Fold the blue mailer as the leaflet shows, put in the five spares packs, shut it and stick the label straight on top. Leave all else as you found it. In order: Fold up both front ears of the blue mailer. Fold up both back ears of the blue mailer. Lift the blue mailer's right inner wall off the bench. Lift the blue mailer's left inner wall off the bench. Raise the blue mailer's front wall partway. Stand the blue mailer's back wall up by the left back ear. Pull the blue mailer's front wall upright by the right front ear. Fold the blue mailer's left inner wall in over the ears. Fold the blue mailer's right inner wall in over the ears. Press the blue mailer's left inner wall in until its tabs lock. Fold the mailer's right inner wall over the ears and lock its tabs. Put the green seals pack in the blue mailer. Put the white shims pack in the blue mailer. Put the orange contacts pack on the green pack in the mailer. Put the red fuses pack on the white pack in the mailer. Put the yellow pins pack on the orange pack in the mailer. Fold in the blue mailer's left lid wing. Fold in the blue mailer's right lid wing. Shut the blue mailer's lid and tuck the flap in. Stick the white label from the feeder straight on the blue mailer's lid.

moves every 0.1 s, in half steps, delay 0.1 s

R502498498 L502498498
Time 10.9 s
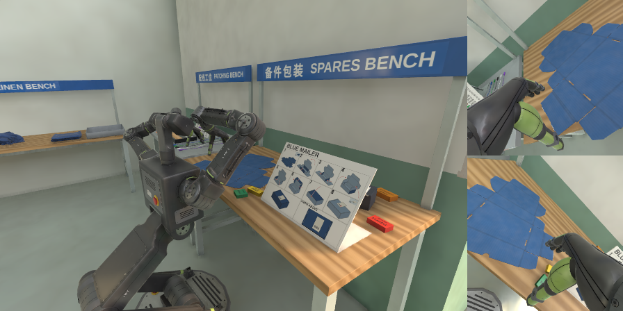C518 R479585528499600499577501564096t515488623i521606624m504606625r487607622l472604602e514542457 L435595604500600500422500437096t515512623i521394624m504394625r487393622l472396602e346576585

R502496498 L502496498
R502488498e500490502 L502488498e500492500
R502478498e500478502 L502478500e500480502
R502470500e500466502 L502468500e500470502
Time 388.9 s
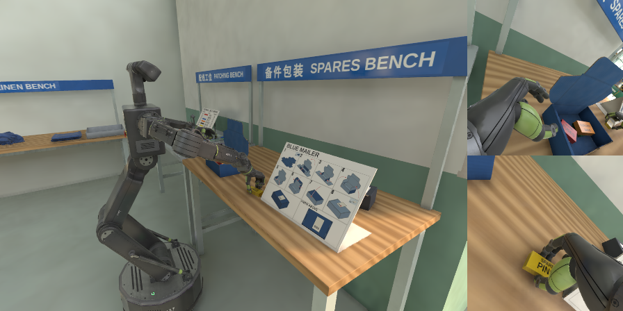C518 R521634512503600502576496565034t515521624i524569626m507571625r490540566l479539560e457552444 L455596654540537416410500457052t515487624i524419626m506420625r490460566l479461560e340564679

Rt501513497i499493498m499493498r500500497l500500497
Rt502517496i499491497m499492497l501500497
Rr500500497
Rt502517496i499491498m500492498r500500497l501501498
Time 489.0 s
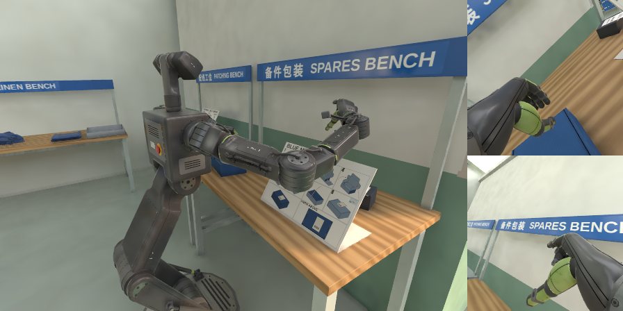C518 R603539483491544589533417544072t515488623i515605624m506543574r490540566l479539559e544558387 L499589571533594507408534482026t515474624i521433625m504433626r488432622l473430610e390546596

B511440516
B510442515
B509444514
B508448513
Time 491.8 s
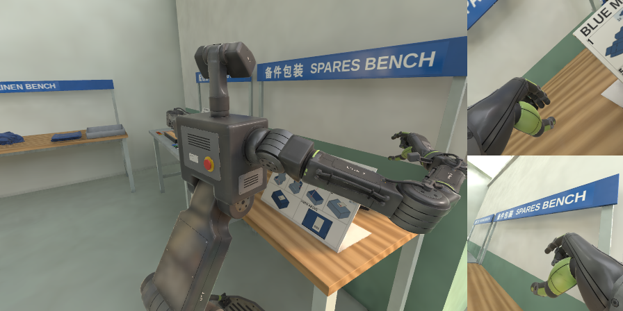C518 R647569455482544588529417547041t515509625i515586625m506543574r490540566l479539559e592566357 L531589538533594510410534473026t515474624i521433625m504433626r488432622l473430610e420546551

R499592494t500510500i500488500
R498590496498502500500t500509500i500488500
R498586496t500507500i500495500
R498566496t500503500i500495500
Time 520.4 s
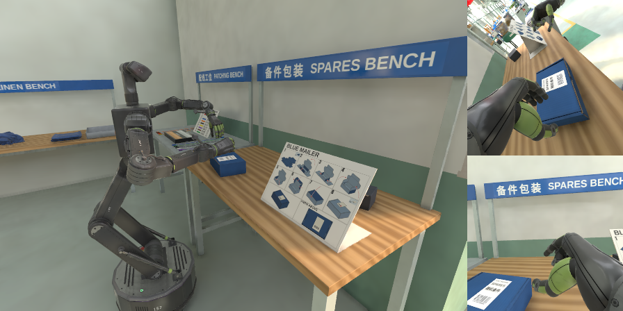C518 R489587542521551583581443515033t515514624i515580626m506544574r490540566l478539560e415573437 L464589629503600496447505584052t515487625i521420625m504420626r488419622l472417609e383538682

hold
hold
hold
hold
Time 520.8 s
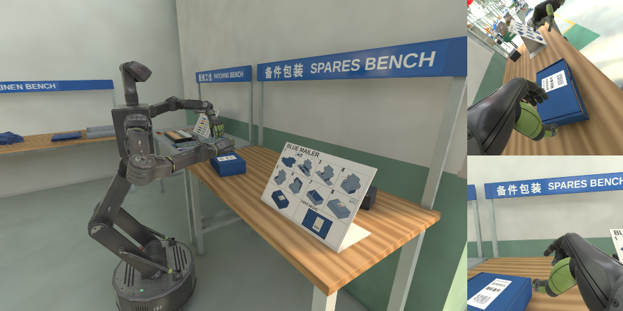C518 R488587542521551583581443515033t515514624i515580626m506544574r490540566l478539560e415573437 L464589629503600496447505584052t515487625i521420625m504420626r488419622l472417609e383538682

hold
hold
hold
hold
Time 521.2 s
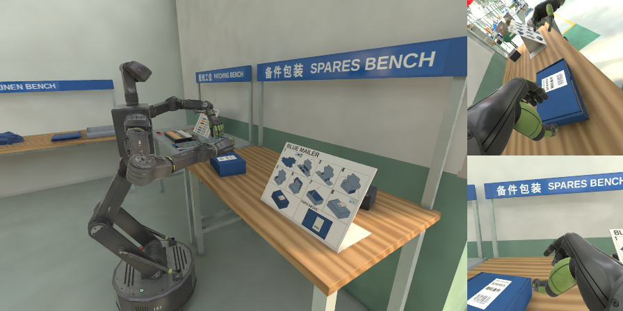C518 R488587542521551583581443515033t515514624i515580626m506544574r490540566l478539560e415573437 L464589629503600496447505584052t515487625i521420625m504420626r488419622l472417609e383538682

done
